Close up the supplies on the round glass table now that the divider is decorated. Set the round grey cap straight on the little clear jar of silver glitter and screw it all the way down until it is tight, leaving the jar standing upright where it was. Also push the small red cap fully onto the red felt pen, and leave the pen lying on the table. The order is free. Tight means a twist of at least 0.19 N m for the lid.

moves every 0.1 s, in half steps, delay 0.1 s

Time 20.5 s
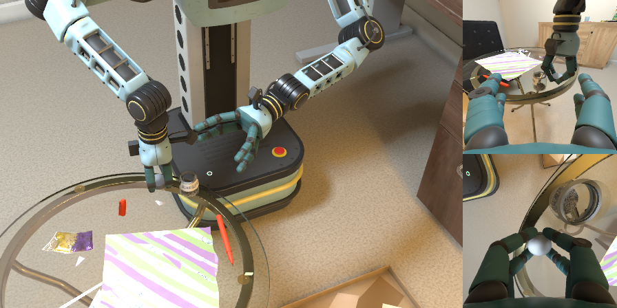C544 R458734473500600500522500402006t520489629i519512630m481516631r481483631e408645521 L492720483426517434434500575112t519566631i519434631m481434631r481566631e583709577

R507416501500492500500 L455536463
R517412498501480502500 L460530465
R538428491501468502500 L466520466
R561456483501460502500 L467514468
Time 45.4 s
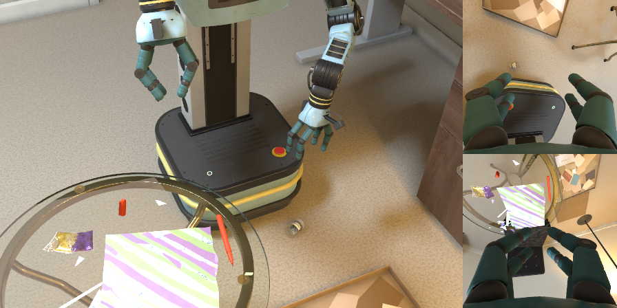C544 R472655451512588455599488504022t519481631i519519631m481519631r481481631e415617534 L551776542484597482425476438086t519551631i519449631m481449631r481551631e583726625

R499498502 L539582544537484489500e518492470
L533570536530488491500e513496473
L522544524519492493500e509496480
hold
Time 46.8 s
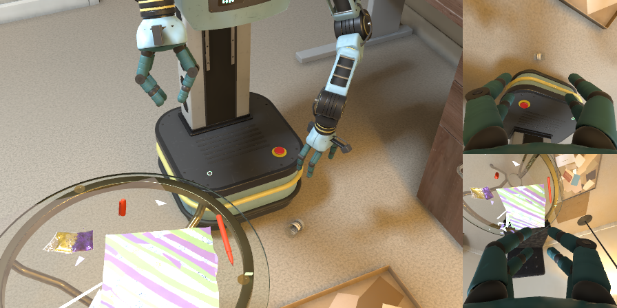C544 R472659451512588455599488504022t519481631i519519631m481519631r481481631e415621533 L559798552492599507432500427086t519551631i519449631m481449631r481551631e587728619

R501564503e499556497 L499564502e499554497
R499560502e501554498 L499560502e498554499
R499554502e501554498 L500554500e498552499
R499550502e501552498 L500550500e500552500
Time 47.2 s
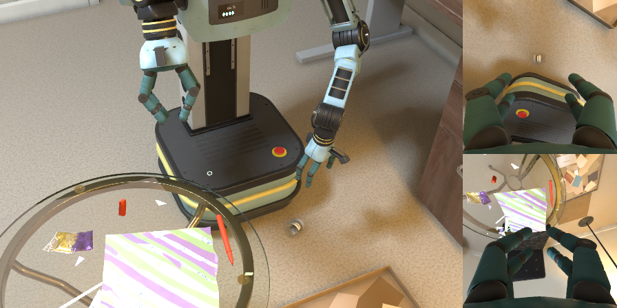C544 R472670451512588455599488504022t519481631i519519631m481519631r481481631e415630533 L559808552492599507432500427086t519551631i519449631m481449631r481551631e586737619

R501550503e501552498 L500552500e500552500
R501550503e503552499 L500550500e500552500
R501550503e503552499 L499552502e500552500
R499550502e503552499 L499552502e500552500
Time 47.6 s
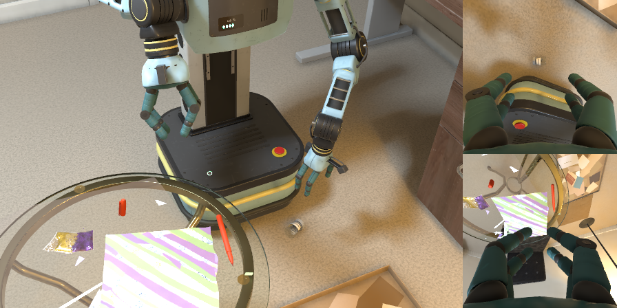C544 R472679451512588455599488504022t519481631i519519631m481519631r481481631e415640533 L559818552492599507432500427086t519551631i519449631m481449631r481551631e586746619

R499550502e503552499 L499552502e500552500
R499550502e501552498 L502552501e500552500
R501548503e503552499 L502548501e500552500
R501550503e503552499 L500550500e500552500
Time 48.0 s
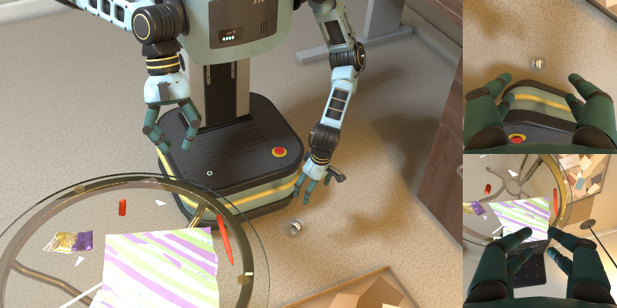C544 R472688451512588455599488504022t519481631i519519631m481519631r481481631e415649533 L559827552492599507432500427086t519551631i519449631m481449631r481551631e586755619

R499550502e503552499 L500550500e500552500
R499550502e500552500 L500550500e501552498
R499550502e501552498 L500552500e500552500
R499550502e501552498 L500552500e500552500
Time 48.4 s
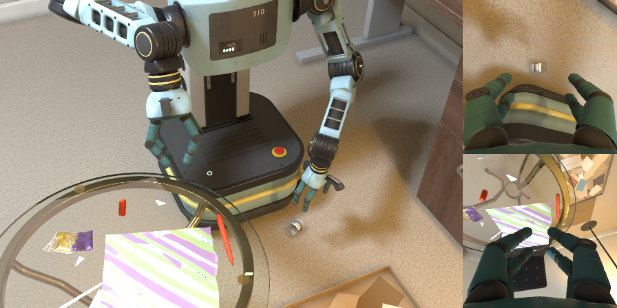C544 R472697451512588455599488504022t519481631i519519631m481519631r481481631e415658533 L559836552492599507432500427086t519551631i519449631m481449631r481551631e586764619

R501550503e503552499 L500550500e500552500
R501550503e503552499 L500550500e500552500
R501548503e503552499 L500550500e500552500
R499546502e503550499 L499546502e502552501
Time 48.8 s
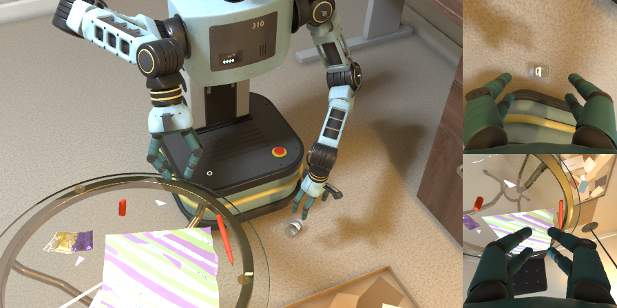C544 R472707451512588455599488504022t519481631i519519631m481519631r481481631e415669533 L559846552492599507432500427086t519551631i519449631m481449631r481551631e586776619

R499538502e504550499 L499538502e504550501
R499528502e504538499 L499528502e502538501
Re503522499 L500516500e500524500
hold
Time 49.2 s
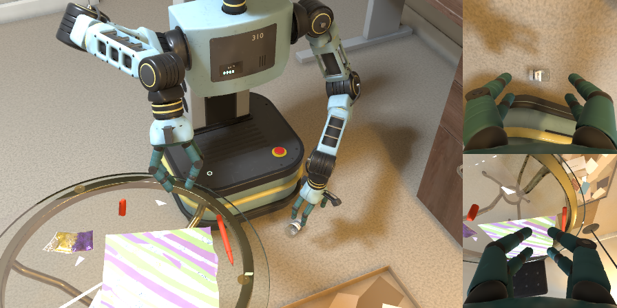C544 R472713452512588455599488504022t519481631i519519631m481519631r481481631e415675533 L559852552492599507432500427086t519551631i519449631m481449631r481551631e587782619

hold
hold
L496530505
L489560509498502499500
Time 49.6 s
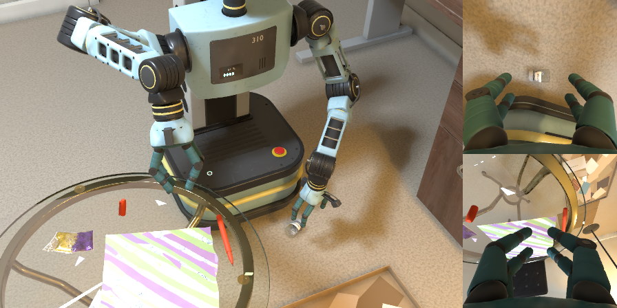C544 R472714452512588455599488504022t519481631i519519631m481519631r481481631e415676533 L559853552492599507432500427086t519551631i519449631m481449631r481551631e586783619

L483588515499502497500e487506489
L482594517497502497500e488506486
L487586515
L490570512496502499500
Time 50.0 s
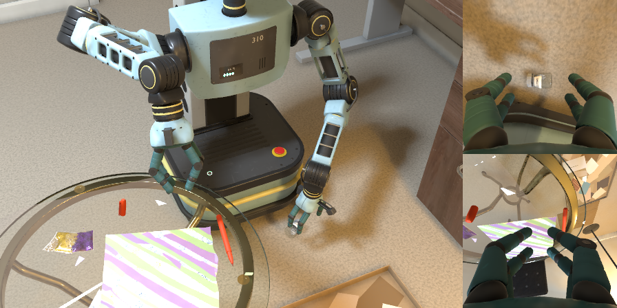C544 R472714452512588455599488504022t519481631i519519631m481519631r481481631e415676533 L557865554493599507431501427086t519551631i519449631m481449631r481551631e584784618

L494556506e488504486
L494548505e494500479
L497544501
L499540504
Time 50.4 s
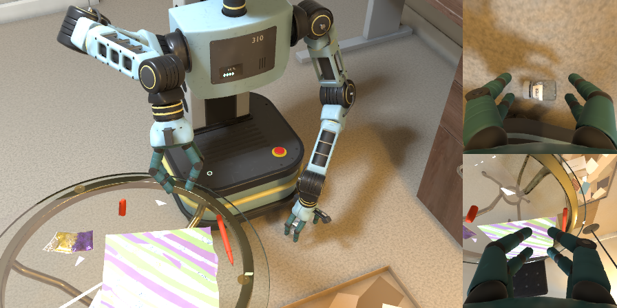C544 R472714452512588455599488504022t519481631i519519631m481519631r481481631e415676533 L555876556494600506431500428086t519551631i519449631m481449631r481551631e582785615

L499526502
hold
hold
hold
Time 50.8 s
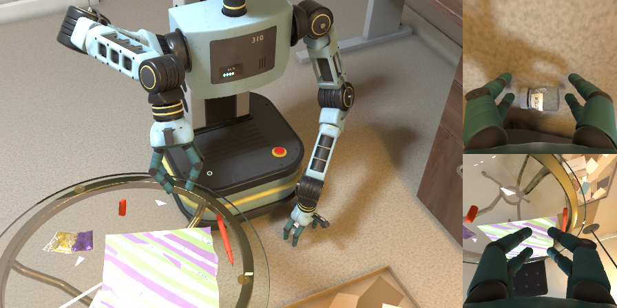C544 R472714452512588455599488504022t519481631i519519631m481519631r481481631e415676533 L555882556494600506431500428086t519551631i519449631m481449631r481551631e580785613

hold
hold
L500502500
L501502498
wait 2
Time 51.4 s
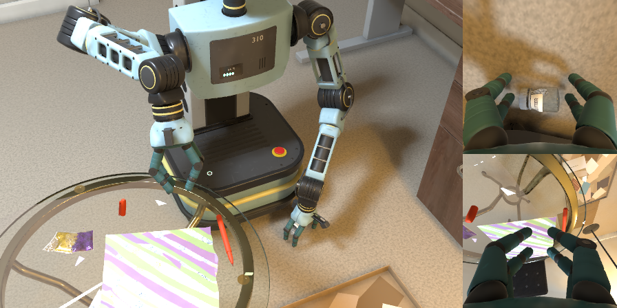C544 R472714452512588455599488504022t519481631i519519631m481519631r481481631e415676533 L555882556494600506431500428086t519551631i519449631m481449631r481551631e580785613

hold
Lt500495500i500505500m500506500r500495500
Lt500489500i500511500m500512500r500489500
Lt500489500r500489500
Lt500489500i500511500m500512500r500489500
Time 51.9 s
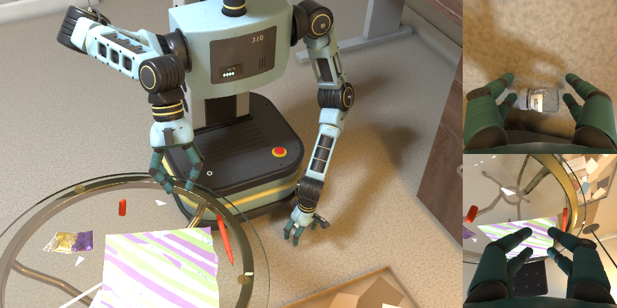C544 R472714452512588455599488504022t519481631i519519631m481519631r481481631e415676533 L555882556494600506431500428073t519544631i519455632m481456631r481545631e580785612

Lt500490500i500511500m500510500r500489500
Lt500494499i500509499m500510499r500490499
Lt500487498i500522496m500524496r500476496
Lt500479494i500533489m500538488r500462489
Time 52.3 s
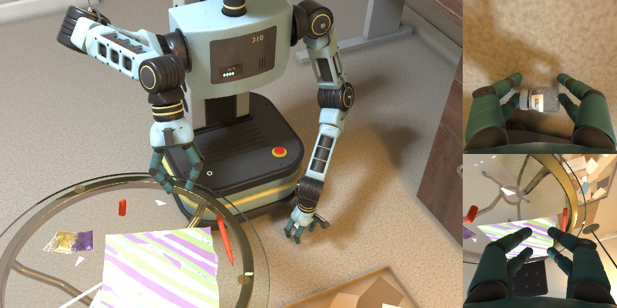C544 R472714452512588455599488504022t519481631i519519631m481519631r481481631e415676533 L555882556494600506431500428051t519533631i519467631m481462631r481538631e580785612

Lt500482495i500528491m500536489r500464489
Lt500508502i500488503m500505500r500494500
Li500477506m500505500r500493499
Lm500506500r500492500
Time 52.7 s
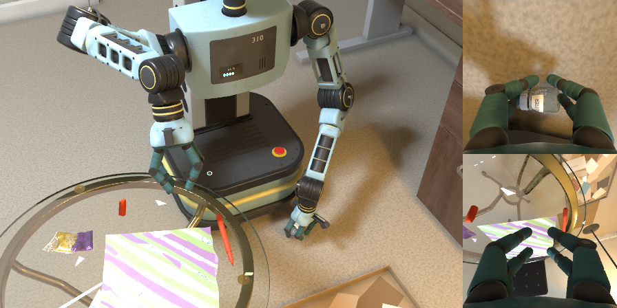C544 R472714452512588455599488504022t519481631i519519631m481519631r481481631e415676533 L555882556494600506431500428021t519523629i519485628m481463631r481538631e580785612

Lm500508500r500491500
Lm500509499r500489499
Lm500510499r500488499
Lm500511499
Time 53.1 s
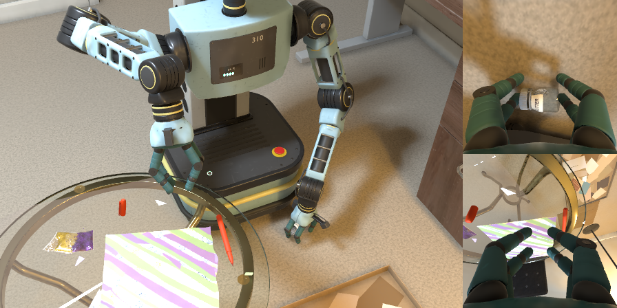C544 R472714452512588455599488504022t519481631i519519631m481519631r481481631e415676533 L555882556494600506431500428048t519532631i519468631m481462632r481538632e580785612

Lm500512498r500487498
Lm500513499r500486498
Lm500514498r500485498
Lm500515498r500484498
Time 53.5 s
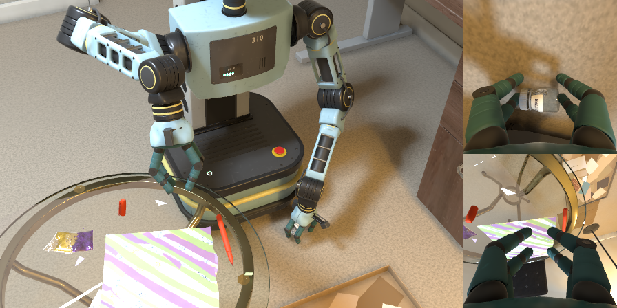C544 R472714452512588455599488504022t519481631i519519631m481519631r481481631e415676533 L555882556494600506431500428048t519532631i519468631m481462631r481537631e580785612

Lm500516498r500483498
L504496495m500517498r500482497
L513490485m500518498r500481497
L517488478500506500500m500519497
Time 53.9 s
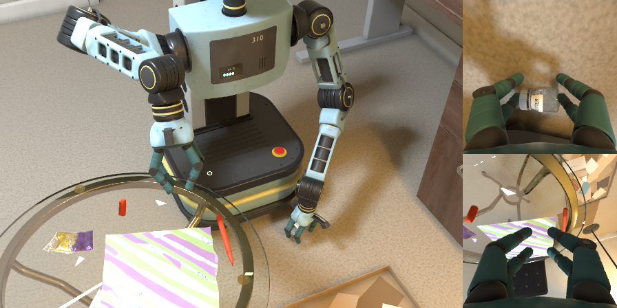C544 R472714452512588455599488504022t519481631i519519631m481519631r481481631e415676533 L555882555494600506431500428048t519532631i519468631m481462631r481537631e580785612

L516490476500518500500m500520497r500480497
L510494476500530500500r500479496
L505498477500538500500m500521496r500478496
L503498476500540500500m500522496
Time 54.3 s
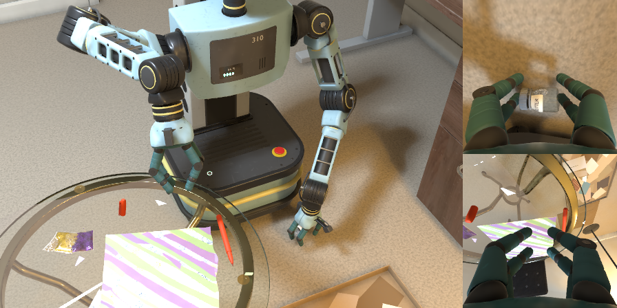C544 R472714452512588455599488504022t519481631i519519631m481519631r481481631e415676533 L558881551494600507423500436048t519532631i519468631m481463631r481537631e581784609

L502498473500542500500m500523495r500477495
L502498473500542500500m500524495r500476495
L505498472500544500500m500525495r500475495
L504498474500542500500r500474494
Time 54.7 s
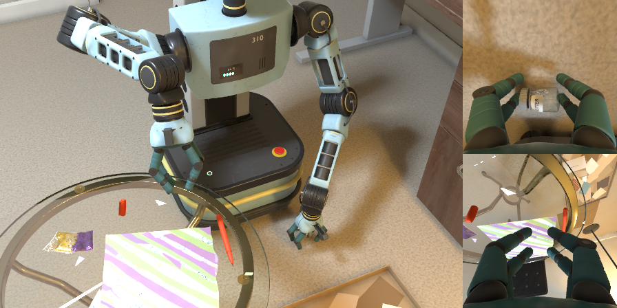C544 R472714452512588455599488504022t519481631i519519631m481519631r481481631e415676533 L558881547496600508409500458048t519532631i519468631m481463631r481537631e581783603

L503498476500542500500m500526495
L503500478498536499500m500527494r500473494
L502500482498532499500m500528493r500472493
L502504486500522500500m500529493
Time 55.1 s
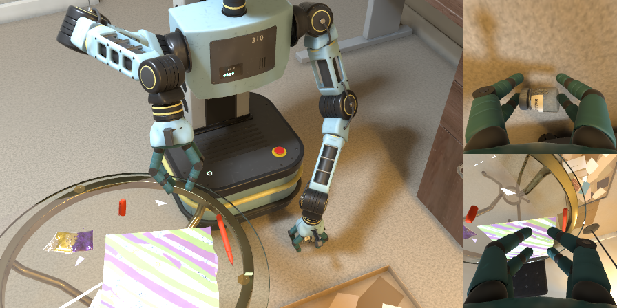C544 R472714452512588455599488504022t519481631i519519631m481519631r481481631e415676533 L559881543499600509402500481048t519532631i519468631m481463631r481537631e580782598

L501508492500514500500r500471493
L502508494m500530493r500470493
L501506498m500531492r500469492
hold
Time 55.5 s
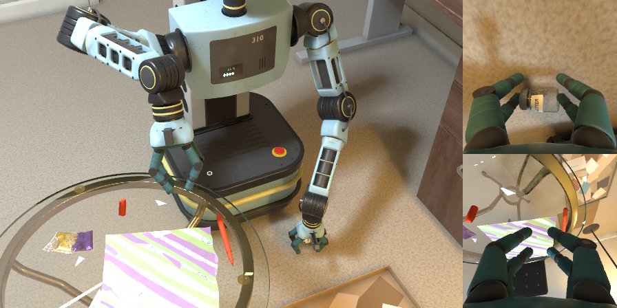C544 R472714451512588455599488504022t519481631i519519631m481519631r481481631e415676533 L559882541499600509401500489048t519532631i519468631m481463631r481537631e578781595

Lm500532492r500468491
Lm500533492r500467491
Lm500534491
Lt500513500i500486501m500522496r500479496
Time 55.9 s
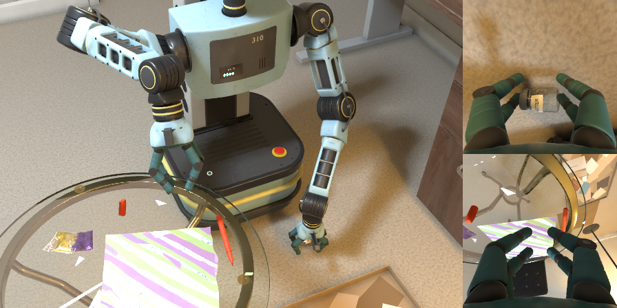C544 R472714451512588455599488504022t519481631i519519631m481519631r481481631e415676533 L559882541499600509401500489048t519532631i519468631m481463631r481537631e578781594

Lt500516500i500484501m500517498r500483498
Li500486500m500515498r500485498
Lm500514498r500487498
Lm500512499r500488498
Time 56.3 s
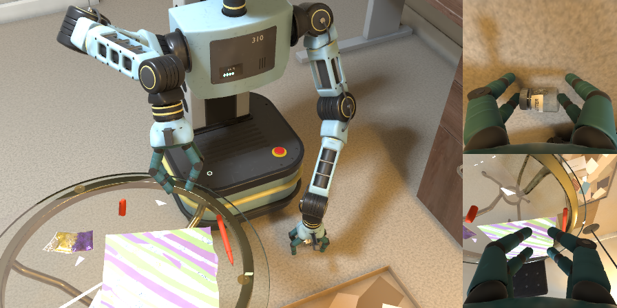C544 R472714452512588455599488504022t519481631i519519631m481519631r481481631e415676533 L559882541499600509401500489078t519548631i519453631m481463631r481537631e578781595

Lm500510500r500490499
Lm500507500r500492500
Lm500506500r500494500
Lm500504500r500496500
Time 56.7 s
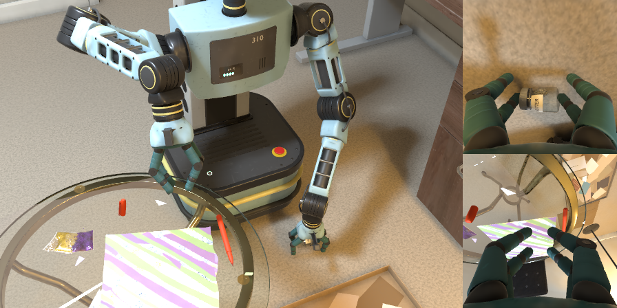C544 R472714452512588455599488504022t519481631i519519631m481519631r481481631e415676533 L559882541499600509401500489080t519548631i519452631m481462632r481538631e578781595

Lm500502500r500498500
Lm500500499r500499500
Lm500498500r500502500
Lm500497500r500503500
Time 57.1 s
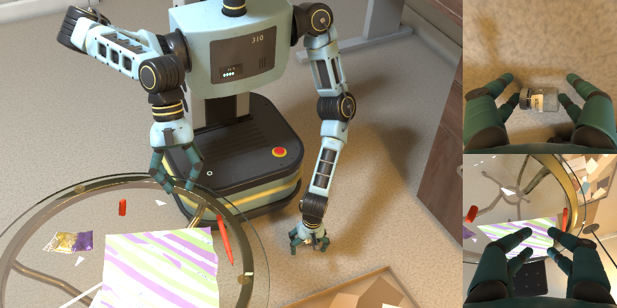C544 R472714452512588455599488504022t519481631i519519631m481519631r481481631e415676533 L559882541499600509401500489080t519548631i519452631m481461632r481539631e578781595

Lm500496500r500505500
Lm500493500r500507500
Lr500507500
Lm500495500
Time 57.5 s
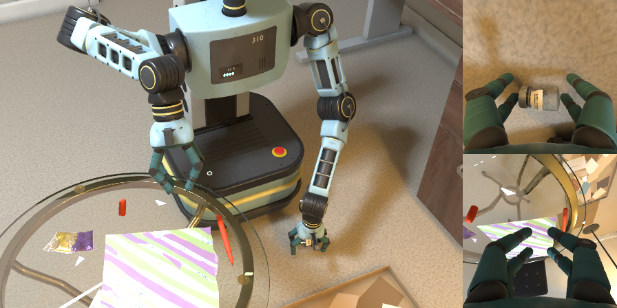C544 R472714451512588455599488504022t519481631i519519631m481519631r481481631e415676533 L559882541499600509401500489080t519548631i519452631m481456632r481544632e578781595

hold
hold
hold
L500492500
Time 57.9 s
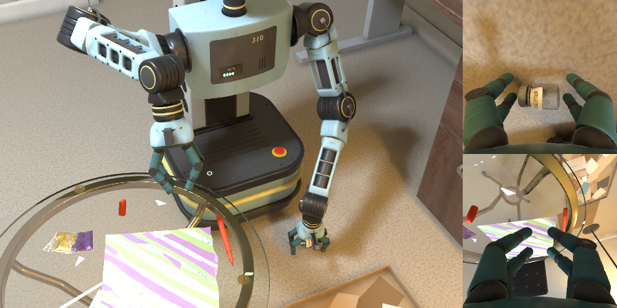C544 R472714451512588455599488504022t519481631i519519631m481519631r481481631e415676533 L559882541499600509401500489080t519548631i519452631m481453632r481547632e578781595

L500482500
L499470510494500500500
L497462530485500500500
L496464539482494498500
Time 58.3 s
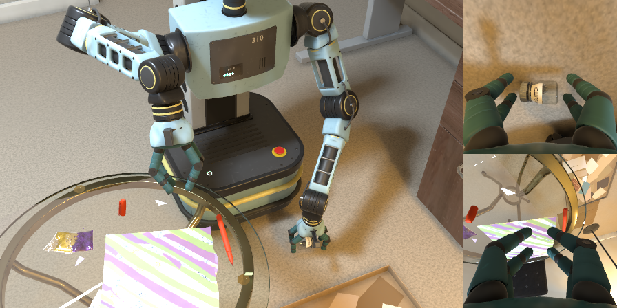C544 R472714451512588455599488504022t519481631i519519631m481519631r481481631e415676533 L559879542500600507401500489080t519548631i519452631m481453632r481548632e580781596

L497472529488484498500
L498484512494462500500e502506532
L499492502500436500500e485512520
L499498502500408500500e481512515
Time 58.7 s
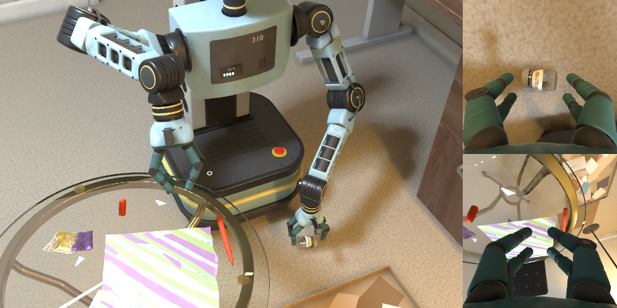C544 R472714452512588455599488504022t519481631i519519631m481519631r481481631e415676533 L559874546500600500403500476080t519548631i519452631m481453632r481548632e586781606

L500500500500390500500e487508508
L500500500500378500500e495502503
L500500500500374500500e501500498
L500498500500370500500
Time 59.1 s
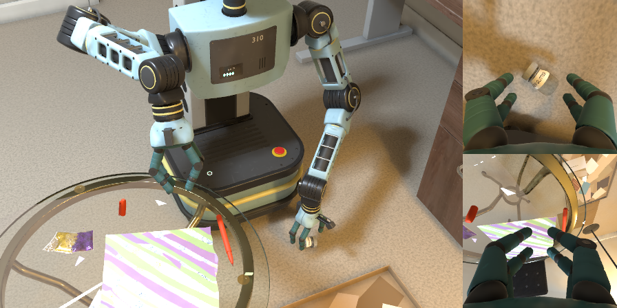C544 R472714452512588455599488504022t519481631i519519631m481519631r481481631e415676533 L559874546500600500438500421080t519548631i519452631m481453632r481548632e584783608

L500498500500370500500e497502501
L499500502500394500500
L500500500500436500500
hold
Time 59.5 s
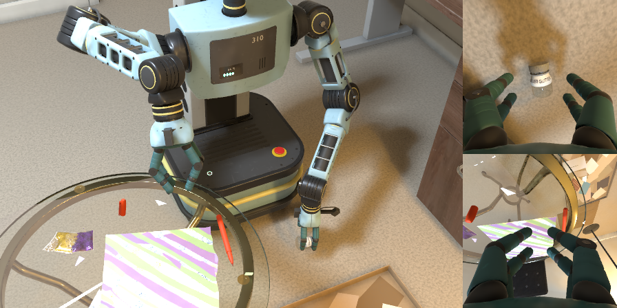C544 R472714452512588455599488504022t519481631i519519631m481519631r481481631e415676533 L559874546500600500505500400080t519548631i519452631m481453632r481548632e584783609

hold
hold
L504510499499494504500t500495500i500506500m500504500r500495500
L509522499497486510500t500489500i500512500m500510500r500489500
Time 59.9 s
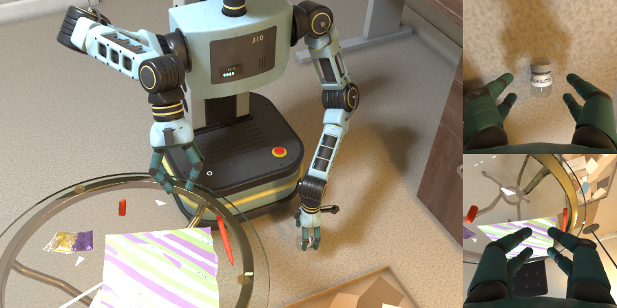C544 R472714452512588455599488504022t519481631i519519631m481519631r481481631e415676533 L559874546500600500511500401080t519548631i519452631m481453632r481548632e583784609

L511530499496482511500t500489500i500512500
L509530499497486510500t500489500i500512500m500510500r500489500
L504528499498492506500t500488500i500512500m500511500r500489500
L503524499499496504500t500488500i500512500m500511500r500488500
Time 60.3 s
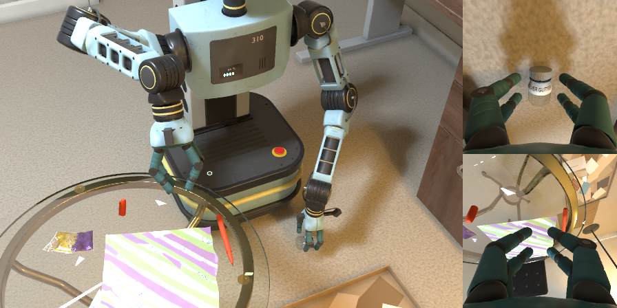C544 R472714452512588455599488504022t519481631i519519631m481519631r481481631e415676533 L560879545494600499520500402054t519535631i519465631m481463632r481536632e582784609

L500516500t500488500i500512500m500512500r500488500
Lt500494500i500511500m500513500r500488500
Lt500494500i500505500m500507500r500494500
Lt500494498i500509498m500510497r500490497
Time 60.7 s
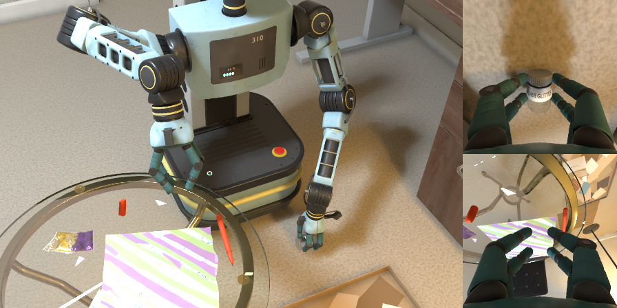C544 R472714452512588455599488504022t519481631i519519631m481519631r481481631e415676533 L560882545493600498521500402033t519525632i519475632m481473632r481526632e581784608

Lt500483494i500523491m500525490r500475490
Lt500475489i500537481m500538481r500462481
Lt500474488i500539479m500541479r500461479
hold
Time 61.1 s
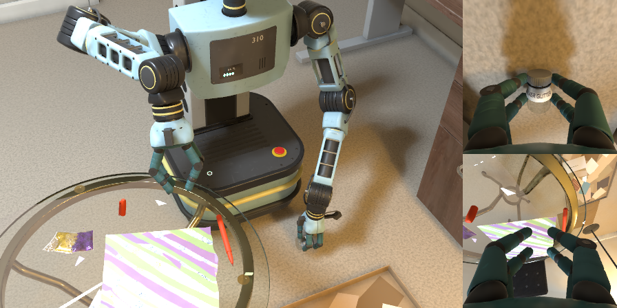C544 R472714451512588455599488504022t519481631i519519631m481519631r481481631e415676533 L560882545493600498521500402030t519522631i519476631m481474632r481524631e581784608

Li500539478
hold
hold
hold
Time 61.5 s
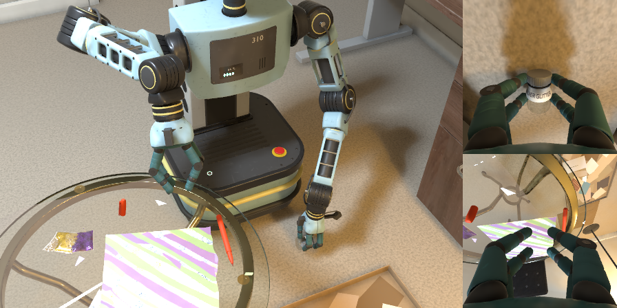C544 R472714452512588455599488504022t519481631i519519631m481519631r481481631e415676533 L560882545493600498521500402030t519522630i519476631m481474632r481524631e581784608

L500472500500504500500
L500444500500508500500
L499422496500522500500
L498416493500534500500
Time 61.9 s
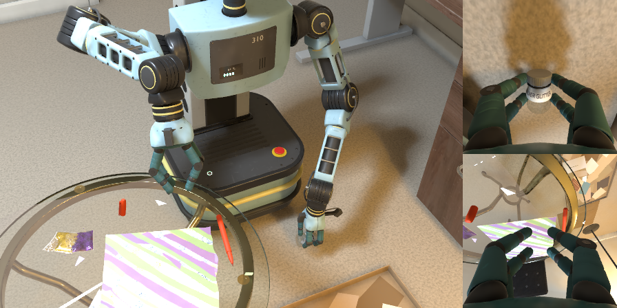C544 R472714452512588455599488504022t519481631i519519631m481519631r481481631e415676533 L560876545493600498518500402029t519522630i519476631m481474632r481524631e583784609

L496418486500542500500
L495422484500546500500
L494428479502546501500
L494430479502546501500
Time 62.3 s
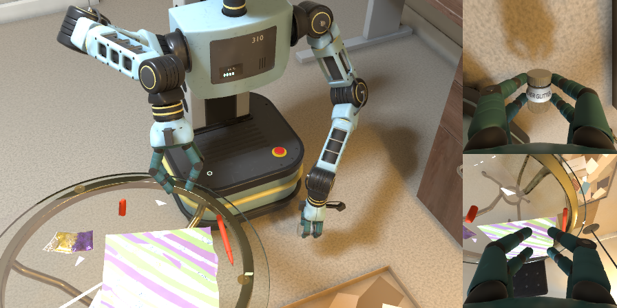C544 R472714452512588455599488504022t519481631i519519631m481519631r481481631e415676533 L559863543493600500494499400029t519522630i519476631m481474632r481524631e589781610

L494434479502546501500
L493436481500546500500
L494438479500546500500
L494440479500546500500
